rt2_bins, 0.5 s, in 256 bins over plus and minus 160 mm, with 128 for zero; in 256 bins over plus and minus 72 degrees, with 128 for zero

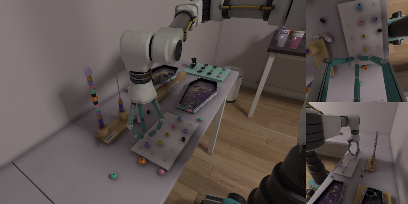R 439 98 68, 0 0 -100, -76 65 0, 20, tips 0 -16 198, 15 9 198, -14 8 198. Camera 167 430 492, 47 -67 -57, -83 -56 -3

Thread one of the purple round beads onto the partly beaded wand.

0 127 128 123 128 128 128 219 128 126 129 129 129 129 126 129 129
